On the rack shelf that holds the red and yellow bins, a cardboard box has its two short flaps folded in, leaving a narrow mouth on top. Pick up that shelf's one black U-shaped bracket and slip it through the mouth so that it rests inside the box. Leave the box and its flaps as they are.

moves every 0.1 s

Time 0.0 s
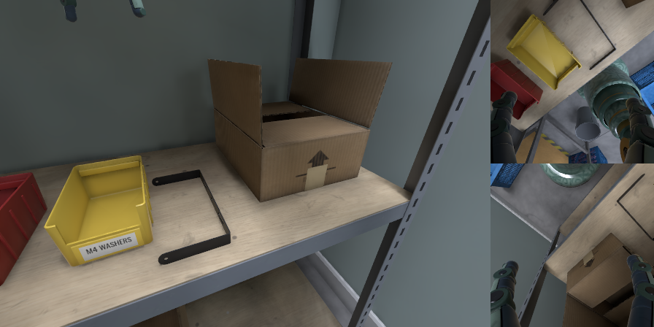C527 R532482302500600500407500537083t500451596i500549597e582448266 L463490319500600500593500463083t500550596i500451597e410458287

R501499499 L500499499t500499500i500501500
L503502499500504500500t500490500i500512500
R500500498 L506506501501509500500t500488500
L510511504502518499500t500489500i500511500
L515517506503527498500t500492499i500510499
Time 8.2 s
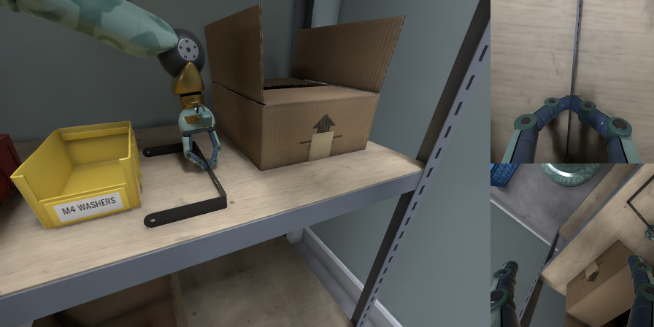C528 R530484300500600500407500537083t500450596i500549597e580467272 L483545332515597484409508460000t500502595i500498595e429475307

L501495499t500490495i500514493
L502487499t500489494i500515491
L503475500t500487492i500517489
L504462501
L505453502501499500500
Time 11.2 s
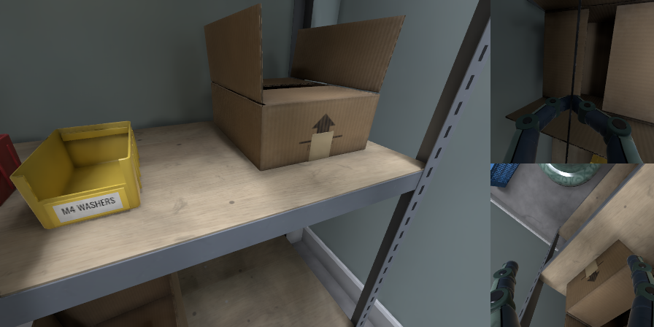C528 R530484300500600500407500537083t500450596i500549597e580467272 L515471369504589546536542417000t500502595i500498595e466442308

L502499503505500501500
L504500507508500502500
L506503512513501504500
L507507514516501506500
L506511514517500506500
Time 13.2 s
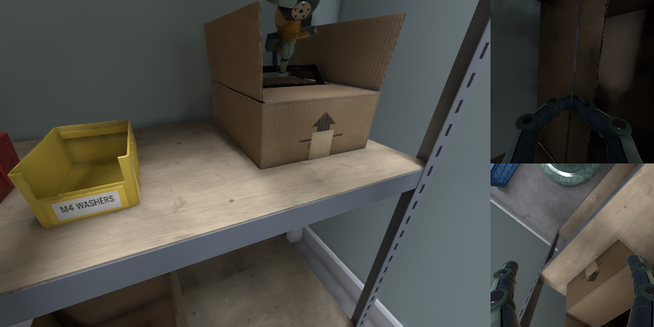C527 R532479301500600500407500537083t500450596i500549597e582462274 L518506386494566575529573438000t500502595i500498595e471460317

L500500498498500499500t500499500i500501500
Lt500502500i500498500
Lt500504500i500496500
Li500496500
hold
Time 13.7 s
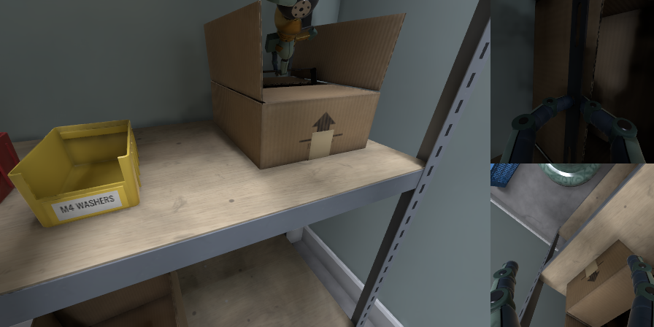C527 R532479301500600500407500537083t500450596i500549597e582462274 L519506386495567574529572437001t500507596i500495595e471461317

hold
Lt500499499
L500501497497500499500t500503499i500497500
L501504495491500496500t500504500i500496501
L501506495487500494500t500505500i500496501
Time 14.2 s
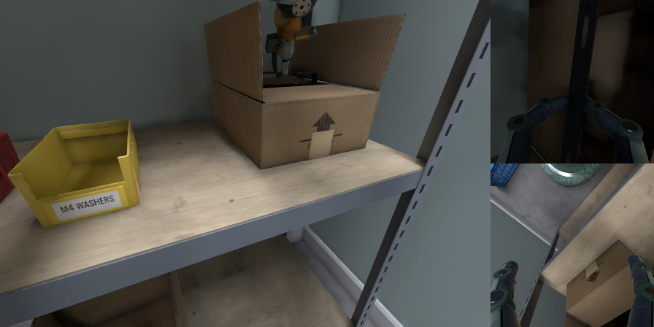C527 R532479301500600500407500537083t500450596i500549597e582462274 L519508385497572570531567432008t500510596i500492596e471461317

L501507494485500494500t500503500
L501508493484500494500t500502500i500498500e507507500
L502508494485500494500
L501505495489500495500
L500502497t500499500
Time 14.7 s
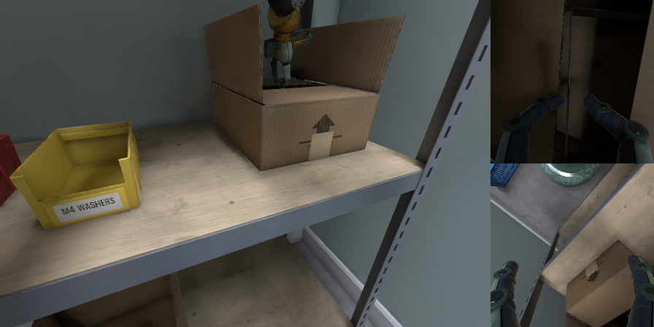C527 R532479301500600500407500537083t500450596i500549597e582463274 L520513383506587548537543418015t500514596i500489597e473465317

Lt500498500
hold
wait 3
L499499497
hold
hold
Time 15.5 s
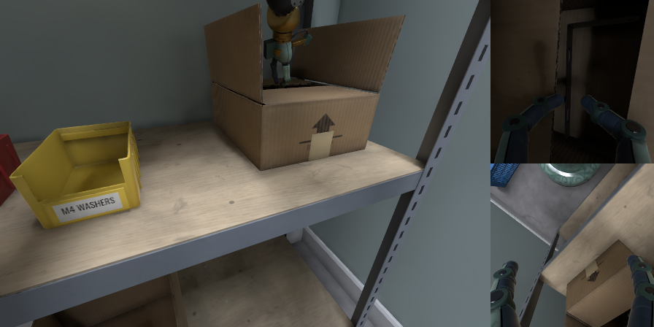C527 R532479301500600500407500537083t500450596i500549597e582463274 L520513382506588548537542417013t500512596i500488596e472465318

hold
L500493497499500500500t500502500i500498500
L501485494498500500500t500506500i500494500
L504474486497500499500
L506466479496500498500t500505500i500494500
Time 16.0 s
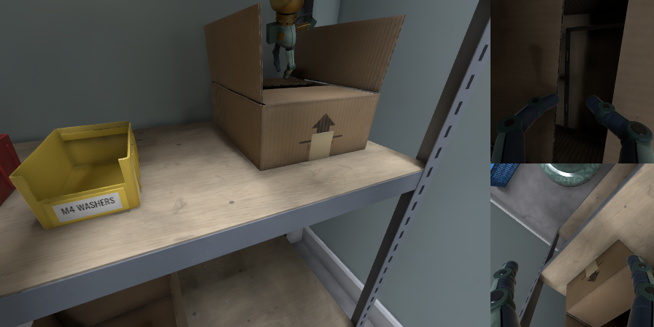C527 R532479301500600500407500537083t500450596i500549597e582463274 L521505378507589544538539416023t500517596i500484597e471462317

L509465472496500498500t500505500i500494500
L512467466497500499500t500506500i500494500e497477496
L514470462497500499500t500507500i500493500
L515474459497500499500i500494500
L515479458498500499500t500506500i500494500
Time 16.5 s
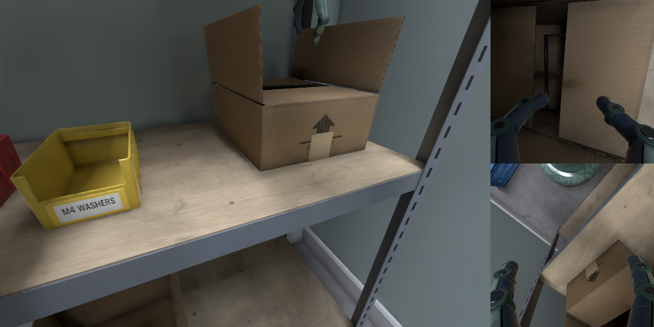C527 R532479301500600500407500537083t500450596i500549597e582463274 L529489359509592539539533414039t500525596i500475597e467450315

L515483460499500499500t500505500i500494500
L512488468i500496500
L508493478499500500500
L503497489
hold
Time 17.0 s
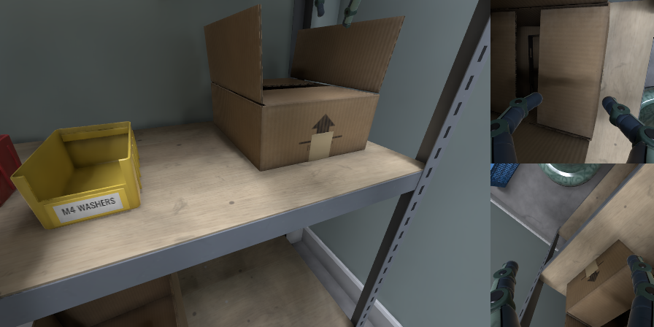C527 R532479301500600500407500537083t500450596i500549597e582463274 L533485347510592538539532413048t500530596i500471597e468445313

L500499499
hold
hold
hold
hold
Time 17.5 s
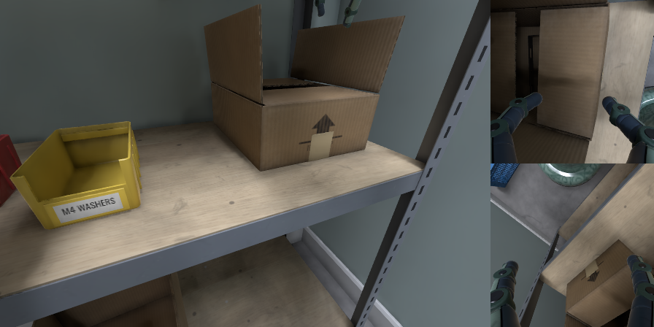C527 R532479301500600500407500537083t500450596i500549597e582463274 L533485347510592538539531413048t500530596i500471597e468445313

hold
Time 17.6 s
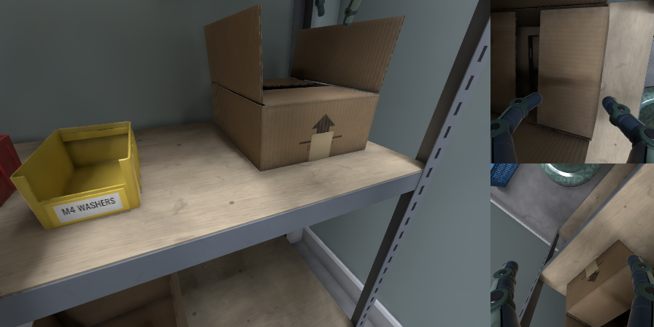C527 R532479301500600500407500537083t500450596i500549597e582463274 L533485347510592538539531413048t500530596i500471597e468445313

L500500499
hold
hold
hold
hold
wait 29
done
